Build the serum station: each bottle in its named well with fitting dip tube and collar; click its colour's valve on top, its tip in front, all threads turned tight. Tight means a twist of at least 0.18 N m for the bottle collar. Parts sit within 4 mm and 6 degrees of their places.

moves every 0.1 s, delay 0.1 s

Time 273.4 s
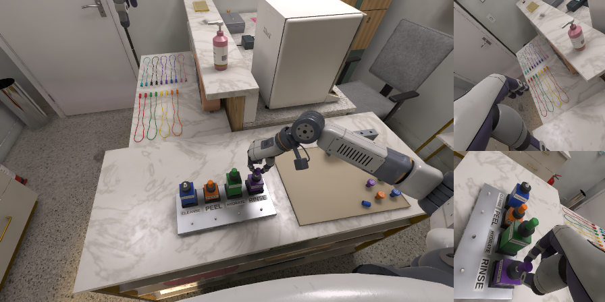C550 R528635342501600500401501515005t515532624i516559626m507545563r490542556l478542551e616589291 L454529367500600500519500402096t515512623i521394624m504394625r487393622l472396602e405525296

R500508500
R500505500
hold
hold
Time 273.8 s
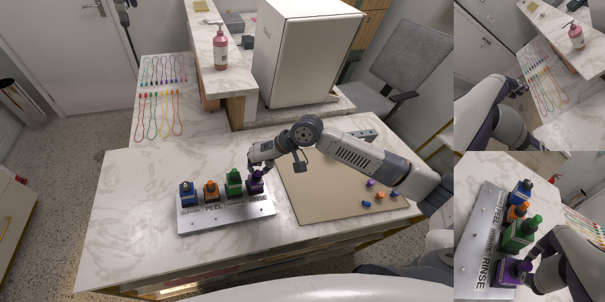C550 R528637342500600500401500515005t515532624i516559626m507545563r490542556l478542551e616590291 L454529367500600500519500402096t515512623i521394624m504394625r487393622l472396602e405525296

Rt501508498i501492498
Rt501500500i500499500
Rt500498500i500502500
R500499500t500496500i500504500
R500491500t500492500i500510499m500500502r500499502l500499501
